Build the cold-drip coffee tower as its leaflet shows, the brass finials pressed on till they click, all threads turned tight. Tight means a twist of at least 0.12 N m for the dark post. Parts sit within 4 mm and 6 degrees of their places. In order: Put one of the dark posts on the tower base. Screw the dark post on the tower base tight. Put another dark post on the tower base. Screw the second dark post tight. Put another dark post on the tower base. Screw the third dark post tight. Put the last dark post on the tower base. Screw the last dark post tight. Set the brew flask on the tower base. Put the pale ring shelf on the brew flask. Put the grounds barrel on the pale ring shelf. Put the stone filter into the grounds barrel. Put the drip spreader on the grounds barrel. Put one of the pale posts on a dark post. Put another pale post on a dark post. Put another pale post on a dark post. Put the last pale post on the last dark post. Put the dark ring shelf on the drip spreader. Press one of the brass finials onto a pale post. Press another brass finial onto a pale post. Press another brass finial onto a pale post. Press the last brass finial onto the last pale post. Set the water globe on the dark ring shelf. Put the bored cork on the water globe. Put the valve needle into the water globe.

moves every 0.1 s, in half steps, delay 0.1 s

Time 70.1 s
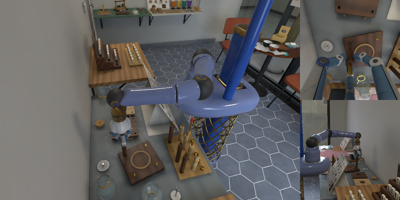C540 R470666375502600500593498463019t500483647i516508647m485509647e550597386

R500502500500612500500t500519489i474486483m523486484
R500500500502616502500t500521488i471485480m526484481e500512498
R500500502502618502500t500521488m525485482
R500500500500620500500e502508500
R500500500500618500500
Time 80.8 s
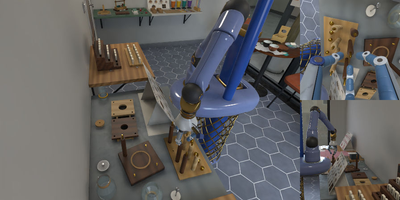C540 R538659371501600500401501510034t500475646i521513646m479512646e575540417

R500554500e499528466
R500550500
R498540500500500500500t500502500i499499500m502499500
R500522502t500504500i497498500m504498500
R500506500
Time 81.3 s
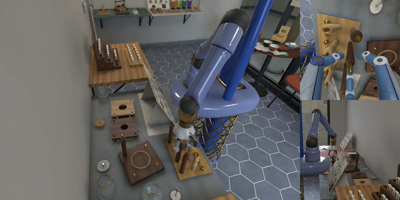C540 R538670371501600500401501510031t500476646i521512646m480511646e574546410

Rt500504500i497498500m504498500
Rt500504500i496498500m504498500
Rt500504500m504498500
Rt500504500i496498500m504498500
Rt500504500i496498500m504498500
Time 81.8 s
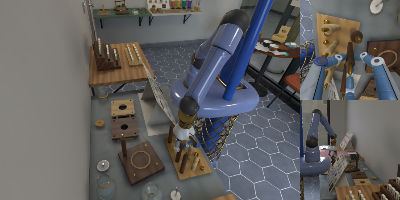C540 R538670371501600500401501510020t500482647i516509647m485509647e574546410

Rt500501500i499499500m501499500
Rt500505498i492495496m508495496
Rt500511494i485491491m515491491
Rt500514492i481489488m519489487
R500496500m518490489
R500478500
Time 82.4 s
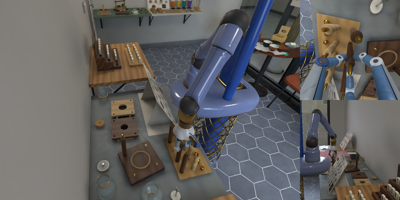C540 R538670371501600500401501510016t500484645i515508646m487507646e574546410

R498458500500496500500t500513494i483490490
R488450497500476502500
R479456490500452500500
R467474485500430500500
R461490485502416500500
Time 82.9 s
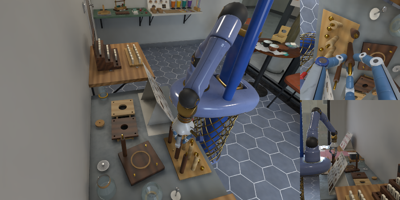C540 R534660369501600499402501478016t500484646i515508646m487507646e571541415

R459496483502410500500
R457496483500410500500
R457496483498408500500e460508495
R457496483500408500500
R459496483500410500500
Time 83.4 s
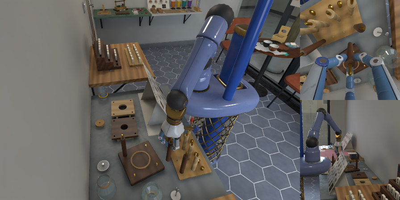C540 R523659364501600500451501413016t500484646i515508646m487507646e559543414

R459496483498410500500
R459496483498408500500
R457496483500408500500
R456496481500410502500
R459498483500410500500
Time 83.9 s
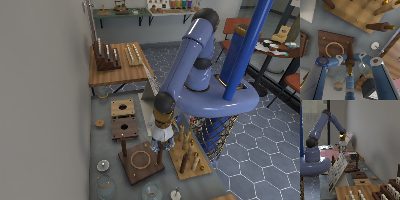C540 R511658360501600500533500406016t500484646i515508646m487507646e547547414

R459498483500408500500e462520499
R457496483498408500500e462520499
R459496483498408500500
R459496483500410500500
R456496481500410502500
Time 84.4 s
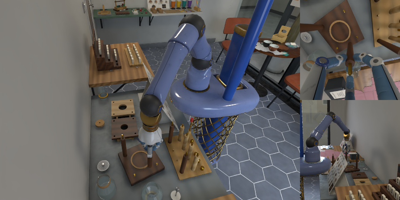C540 R500657355501600500593499462016t500484646i515508646m487507646e536553414

R456498481498408500500
R459498483498408500500m517492490
R459496485498410500500
R461498483500412500500
R463502485500418502500
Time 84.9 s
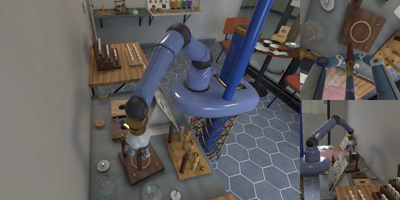C540 R489656350501600500590499543016t500484646i515508646m487507646e525561415

R471516488498438502500
R481524493498460500500
R492518497498480500500
hold
R500500500
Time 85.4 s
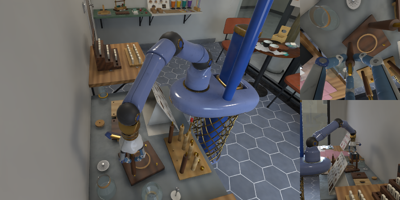C540 R484660348501600499570500571016t500484646i515508646m487507646e520567415

hold
hold
R504504500
R506508500502500500500
R504510500e507504489
R502510500
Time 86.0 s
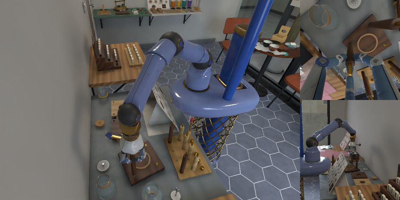C540 R485661348501600500571499571016t500484646i515508646m487507646e521567413

R502510500
R500510500
R500510500
R500498500
R500498500
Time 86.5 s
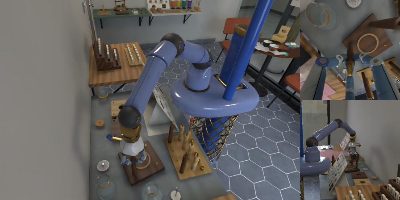C540 R485663348500600500571500571016t500484646i515508646m487507646e521568413

hold
hold
hold
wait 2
R500496500
R500494500
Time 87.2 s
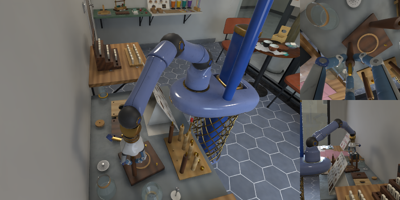C540 R485663348501600500571499571016t500484646i515508646m487507646e521568413

R500494500500500502500
R500498500
R500504500
R500510502
R500512502
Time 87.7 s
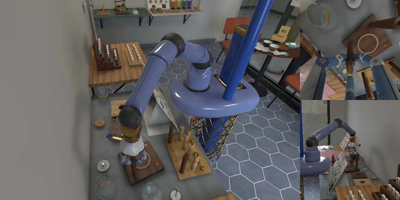C540 R485663348500600500571500571016t500484646i515508646m487507646e521568413

R500510500
R500510500
R500508500
R500498500
R500498500
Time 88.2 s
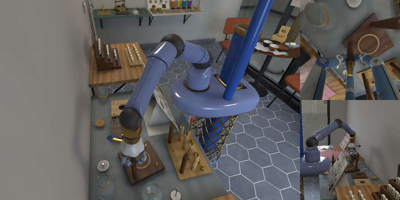C540 R485665348500600500571500571016t500484646i515508646m487508646e521568412

hold
hold
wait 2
R500500500500506500500
R500500502498544500500t500512494i484490490m516492491
R500500502498584500500
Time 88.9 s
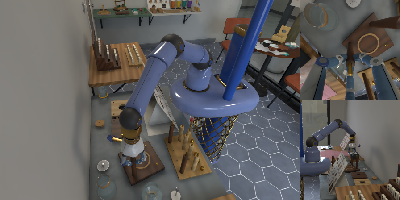C540 R485665348500600500579500561016t500484646i515508646m487508646e522568412

R498502502498604500500i484491491m515493492
R498502502500608500500t500512494
R500502502500608500500i485492491
R500502502500608500500
R500502502498608500500
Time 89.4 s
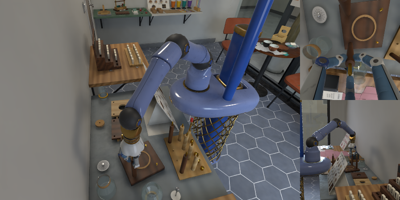C540 R485665348500600500595500468016t500484646i514508646m487508646e526567409

R500502502500608500500
R500502502500608500500
R502502500500608500500
R502500502498608500500
R502502500498608500500
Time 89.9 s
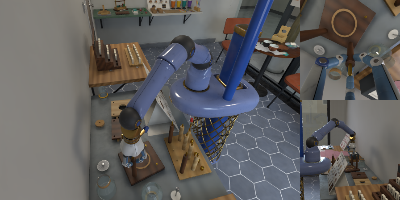C540 R485665348500600500524500403017t500484645i515509645m487508646e531567405

R502502500498608500500
R502502500500608500500
R502502500500608500500
R502502500498606500500
R502500500498606500500
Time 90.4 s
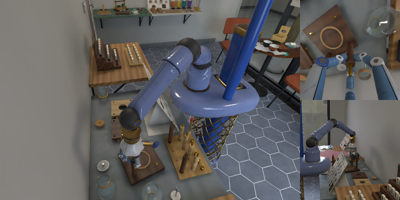C540 R485665349500600500432500427016t500484645i515509645m487508646e536568402

R502502498498608500500
R502502498498608500500t500510495i485492492m514492492
R502500498498608500500
R500502498498608500500
R500502498498606500500
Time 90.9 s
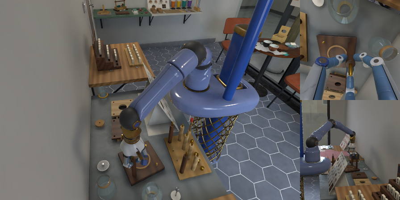C540 R485665348500600500402500518017t500484645i515509645m487508646e540570398

R500502500498608500500
R500500500500608500500
R500500500500608502500
R500502498498608502500
R500502500498608500500
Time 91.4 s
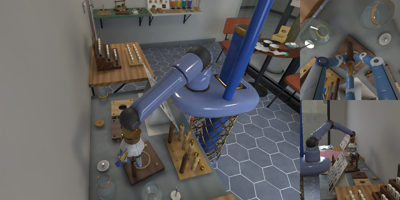C540 R485665348500600500461500592017t500484645i515509646m487508646e545573395

R500502500498608500500
R500502500498608500500
R500502500500608500500
R500502500500608500500
R500502500500600502500
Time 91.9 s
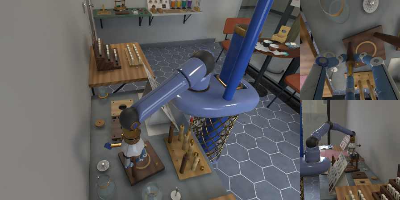C540 R485665348500600500557500582017t500484645i515509646m487508646e548576392

R500502502500564502500
hold
hold
hold
R500500502500496498500t500505498i492496497m507496497
R500500502500492496500t500501500i499500500m501500500
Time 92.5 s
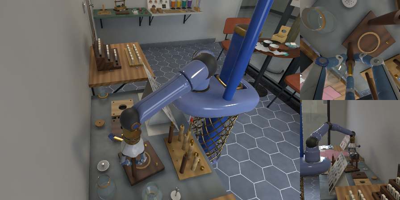C540 R485665348499600500578500563017t500484645i515508645m487508646e549577391

R498498502500488496500t500499500i501501500m499501500
R498498502500478498500t500499500i501501500m499501500
R498498502500442500500t500498499i502501499m499501499
R498496502500406500500t500498500i502501500m499501500
R498498502500388500500t500498500e489486511
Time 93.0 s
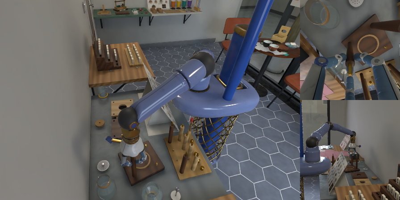C540 R484665349501600500553499585022t500481646i517510646m484509646e546576393

R500498500498382500500t500499500i501500500m499501500
R500498500498382498500
R500498500500382500500t500499500i501500500m498502500
R500500500500382500500m497501500
R500500500500382500500t500498501i502501501e485490511
